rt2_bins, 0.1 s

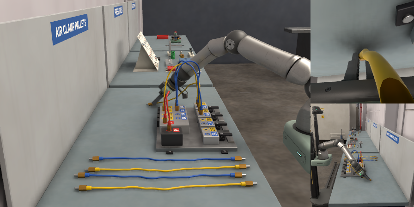R 651 -528 22, 68 -15 -72, 22 98 0, 11. Base. Camera 587 1189 552, 3 -95 -30, -100 -3 -2

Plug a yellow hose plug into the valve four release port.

0 128 131 140 129 129 131 255 128 128 128
